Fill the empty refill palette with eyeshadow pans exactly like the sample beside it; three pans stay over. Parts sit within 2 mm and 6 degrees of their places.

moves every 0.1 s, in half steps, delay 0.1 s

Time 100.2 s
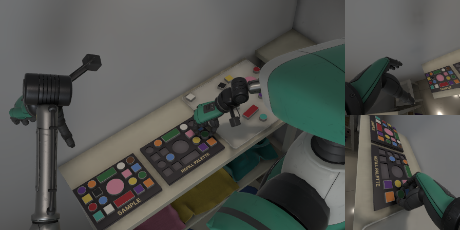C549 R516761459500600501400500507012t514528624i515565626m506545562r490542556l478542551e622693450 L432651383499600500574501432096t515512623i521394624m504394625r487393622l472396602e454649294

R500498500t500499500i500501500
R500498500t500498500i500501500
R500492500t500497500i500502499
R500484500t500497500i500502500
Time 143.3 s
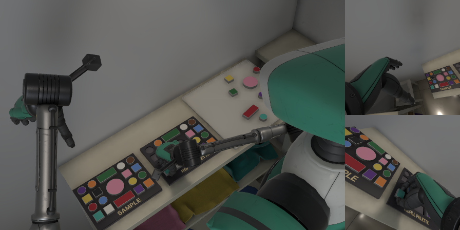C549 R484761425500600501442499582012t515529624i515566625m506545563r490542556l478541551e582715425 L432651383499600500574501432096t515512623i521394624m504394625r487393622l472396602e454648294

R500502500
hold
hold
Rt500505499i501495499
Rt500499500i500499500
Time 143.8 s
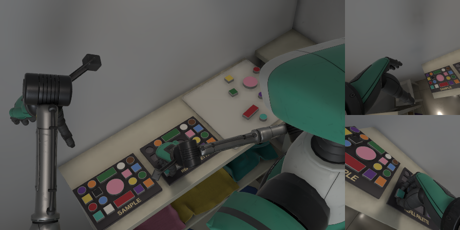C549 R484762425500600501442499582012t515529624i515566625m506545563r490542556l478541551e582715425 L432651383499600500574501432096t515512623i521394624m504394625r487393622l472396602e454648294

Ri500501500
Rt500498500i500502500
Rt500498500i500502500
Rt500498500
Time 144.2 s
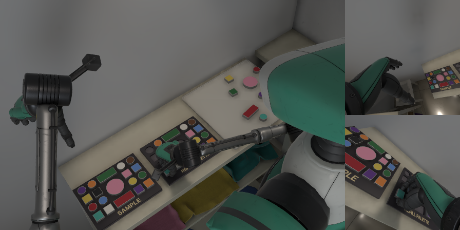C549 R484762425500600501442499582014t515527624i515568625m506545563r490542556l478541551e582715425 L432651383499600500574501432096t515512623i521394624m504394625r487393622l472396602e454648294

Rt500498500i500501500
Rt500498500i500499500
Rt500498500i500499500
R502498500t500498500
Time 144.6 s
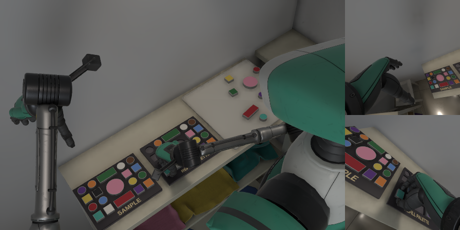C549 R484762425500600501442499582016t515526624i515569625m506545563r490542556l478541551e582715425 L432651383499600500574501432096t515512623i521394624m504394625r487393622l472396602e454648294

R502494500
R500486500t500498500i500501500m500499502r500499502l500499501
R501476502m500499506
R503470503m500498507r500499506l501498505
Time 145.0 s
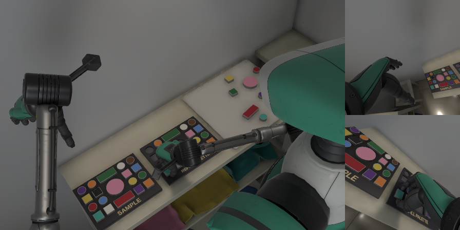C549 R484760425500600501442499582017t515524624i515568625m506545563r490542557l478541552e582715426 L432651383499600500574501432096t515512623i521394624m504394625r487393622l472396602e454649294

R514474512500498500500t500498500i500503500m500498505l500500504
R529478522500496500500i500502500m500499504l500499503e530492528
R547486535498496500500r500500502l500500502
R564490549498496500500m500500502r500500502
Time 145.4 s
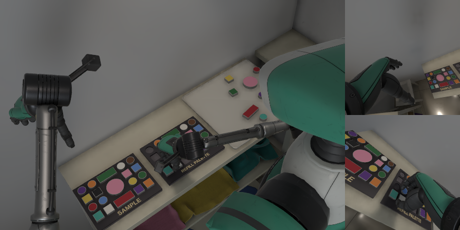C549 R487755428500600501441499581019t514522624i515571625m506542570r490541562l478540556e586714429 L432651383499600500574501432096t515512623i521394624m504394625r487393622l472396602e454649294

R576496559500496500500m500501502l501500502
R581498562500496500500r500500502
R583500563500496500500l500500502
R585500563500496500500m500501502e594456536
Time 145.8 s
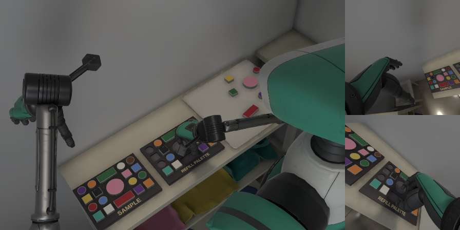C549 R503754440500600501439499579020t514522624i515572625m506543573r490541564l479539558e603711436 L432651383499600500574501432096t515512623i521394624m504394625r487393622l472396602e454649294

R585502565500496498500r500499501l500500501e592444536
R585500565499496498500
R585500565498494500500
R585502563
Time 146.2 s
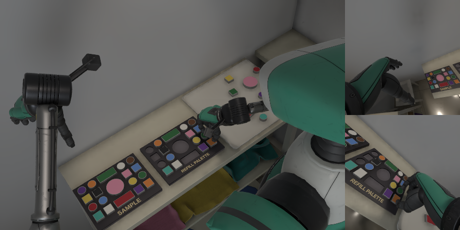C549 R521754454500600501436500577021t514522624i515572625m506543574r490540566l478539559e622700444 L432651383499600501574501432096t515512623i521394624m504394625r487393622l472396602e454648294

R585500563500496500500
R585500565500496498500
R583500563500496498500
R580502560498496500500
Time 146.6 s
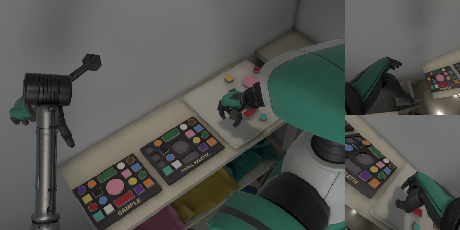C549 R539754468500600501434499575021t514522624i515572625m506543574r490540566l479539559e639682447 L432651383499600500574501432096t515512623i521394624m504394625r487393622l472396602e454648294

R572504556498496500500
R560506546500496500500
R542512531
R525520517500498500500
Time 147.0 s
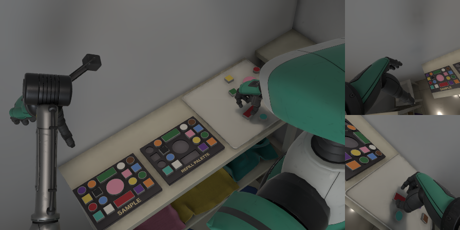C549 R555754479500600501431499573021t514522624i515572625m506543574r490540566l479539559e645664449 L432651383499600500574501432096t515512623i521394624m504394625r487393622l472396602e454648294

R513518507
R503508503
R500502500
hold
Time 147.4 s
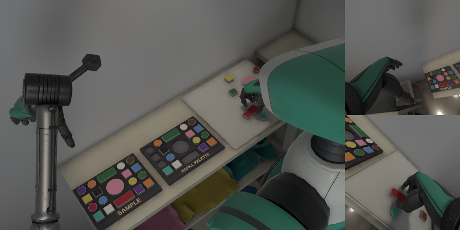C549 R558757482500600501431499572021t514522624i515572625m506543574r490540566l479539559e646663449 L432651383499600500574501432096t515512623i521394624m504394625r487393622l472396602e454648294

hold
hold
R500506506
R499510510
R500514508
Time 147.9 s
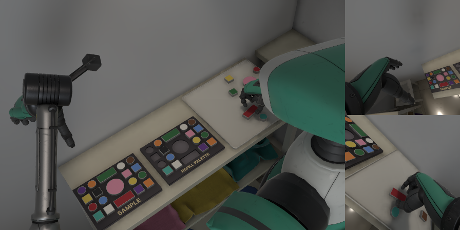C549 R558758482500600501431499572021t514522624i515572625m506543574r490540566l479539559e646664449 L432651383499600500574501432096t515512623i521394624m504394625r487393622l472396602e454648294

R500514502
R500514500
R500514500t501502500i500497500
R500510500
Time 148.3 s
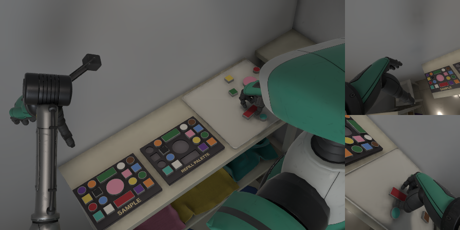C549 R558761483500600501431500572021t514522624i515572625m506543574r490540566l479539559e645667448 L432651383499600500574501432096t515512623i521394624m504394625r487393622l472396602e454648294

R500504500t501506499i501493499m500500498r500501498l500500499
R500502500t500499500i500499500m500501500r499500500l501500500
Rt500503500i500496499m500500499
Rt500506499i500493498m500500498r500500498l500500498
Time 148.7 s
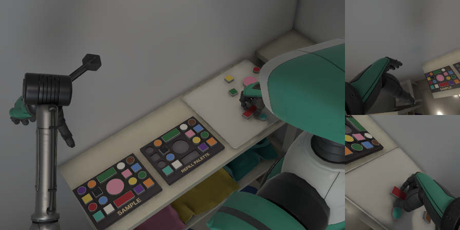C549 R558763483500600501431499572015t515525624i516567625m506544573r490540565l479539559e645669448 L432651383499600500574501432096t515512623i521394624m504394625r487393622l472396602e454648294

R500498500t501510498i501490497m500500497l500500497
R500490500t501509498i501491498m500500497r500500497
R500480500t501509498m500500497r500500497l501501498
R497472497500502500500m500500497r500500497l501501498
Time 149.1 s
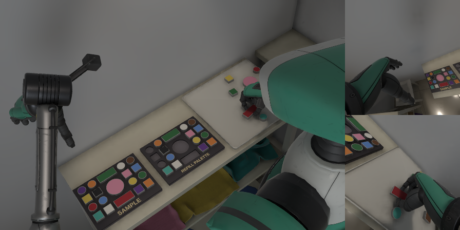C549 R558762483500600501431499572012t515527624i516565624m506544571r490540563l479539557e645668448 L432651383499600500574501432096t515512623i521394624m504394625r487393622l472396602e454648294

R491468494m500500497l501501498
R480472482500502500500t500509498i501491498m500500497r500500497l500500498
R464478470500504500500
R445486455500506500500m500500497r500501497l500500498
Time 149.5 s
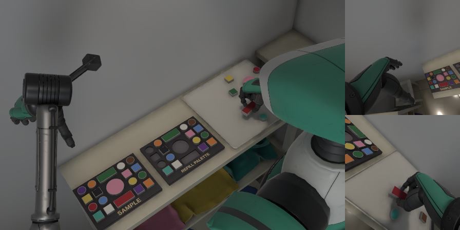C549 R556756482500600501432499573012t515527624i515565625m507544567r490540560l479540554e645665449 L432651383499600500574501432096t515512623i521394624m504394625r487393622l472396602e454648294

R429490445500506500500t501510498m500500497l500501498
R419494438500506500500e460590494
R416498433500506500500e447594490
R415498431502506500500m500501499r499501499l500501499e436594484
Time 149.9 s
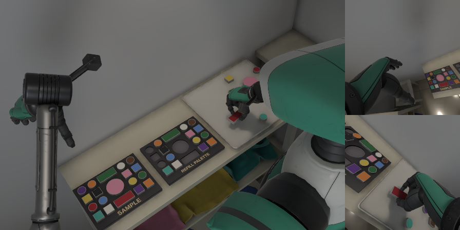C549 R542754470500600500435500576012t515527624i515565625m507544564r490541557l478541552e640680448 L432651383499600500574501432096t515512623i521394624m504394625r487393622l472396602e454649294

R416498431502506500500e427588479
R416500431500506500500
R416500431500506500500i501490497r500502499
R418498434
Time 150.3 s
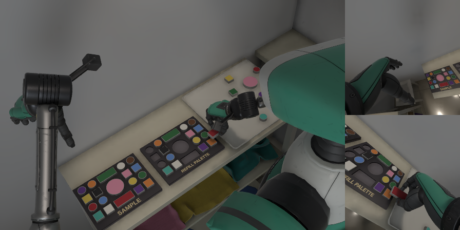C549 R524754455500600500439500579012t515527624i515565625m507545563r490542556l478542551e625699443 L432651383499600500574501432096t515512623i521394624m504394625r487393622l472396602e454649294

R423500439500504500500
R435504448500506502500e426536475
R449510458500506502500e441524479
R470518474
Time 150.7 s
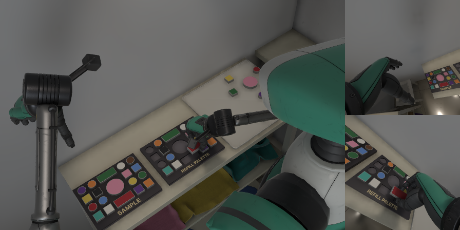C549 R507755442500600500441500581012t515527624i515564625m507545563r490543556l478542551e607710437 L432651383499600500574501432096t515512623i521394624m504394625r487393622l472396602e454649294

R485520486502502500500
R496516493
hold
hold
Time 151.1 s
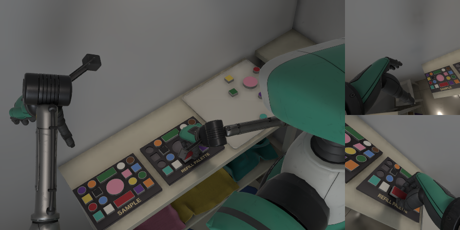C549 R503758438500600501443499582012t515527624i515564625m507545563r490543556l478542551e602713434 L432651383499600500574501432096t515512623i521394624m504394625r487393622l472396602e454649294

hold
hold
R500508500
R498516500
R498516500
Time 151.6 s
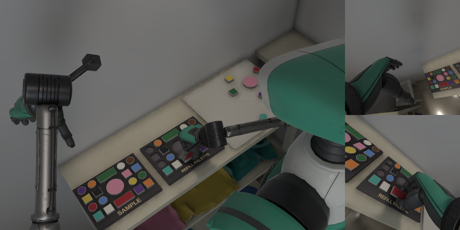C549 R503760438500600501443499582012t515527624i515564625m507545563r490543556l478542551e602713434 L432651383499600500574501432096t515512623i521394624m504394625r487393622l472396602e454649294

R500512500
hold
hold
hold
hold
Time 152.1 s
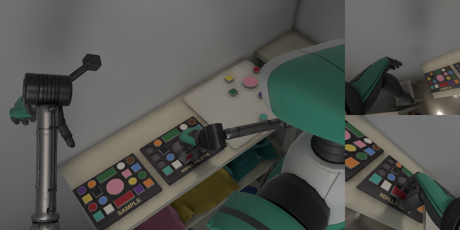C549 R502762438500600501443499582012t515527624i515564625m507545563r490543556l478542551e602713433 L432651383499600500574501432096t515512623i521394624m504394625r487393622l472396602e454649294

hold
Rt501505499i501495499
R500500500t501500500i500499500
Rt500499500i500501500
R500498500t500498500i500501500
R500490500t500498500i500501500
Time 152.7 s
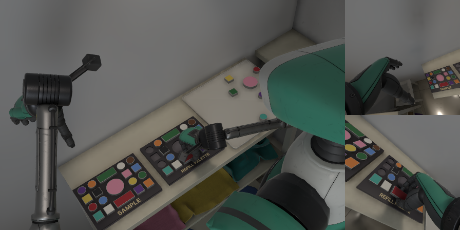C549 R502762438500600501443499582014t515526624i515566625m507545563r490543556l478542551e602713433 L432651383499600500574501432096t515512623i521394624m504394625r487393622l472396602e454649294

R502482500
R503474503
R506472508t500498500i500504500m500499505r500499502l500500502
R515476520t500492500i500510500m500498507r500498506l501498505
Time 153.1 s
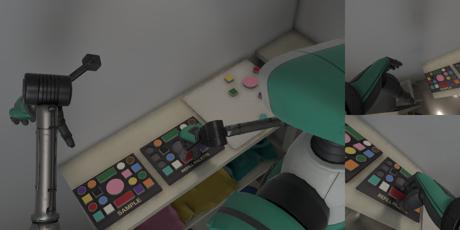C549 R503758439500600501443499582016t515525624i515567625m507545563r490543556l478542551e602713434 L432651383499600500574501432096t515512623i521394624m504394625r487393622l472396602e454649294

R526482536t500487500i500515500m500498508r500498504l501497505
R540488554498500500500t500485500i500516500m500500506r500498506l501498505
R551494569m500501504r500499505l500500503e554466532
R557498576i500505500m500501503l500500502e562458532
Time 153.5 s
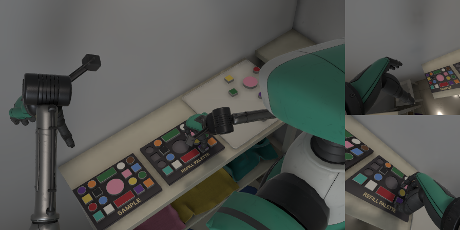C549 R509754448500600500443500582037t515511624i515583625m507543572r490541562l479539557e608710438 L432651383499600500574501432096t515512623i521394624m504394625r487393622l472396602e454649294

R560500581l500500502e563456528
R562500582r500500501e562452524
R562500582r500500501
R562500582
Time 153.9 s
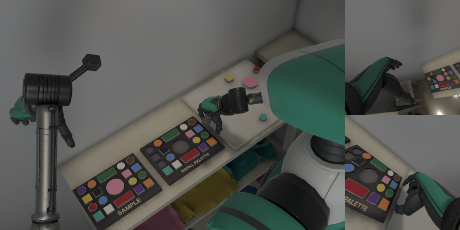C549 R522754465500600500443500582042t515507624i515586625m507544574r490540565l478539559e621700444 L432651383499600500574501432096t515512623i521394624m504394625r487393622l472396602e454649294

R562500582500500498500
R562500582
R562500582
R564502582
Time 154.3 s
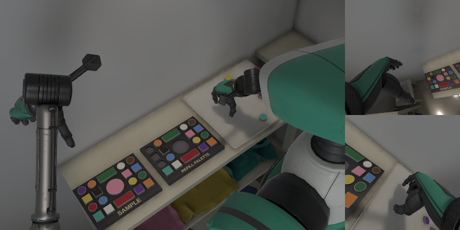C549 R536754483501600500443500582042t515507624i515586625m507544574r490540566l478539559e632690447 L432651383499600500574501432096t515512623i521394624m504394625r487393622l472396602e454649294

R562500582
R562500582
R562500582
R560500581
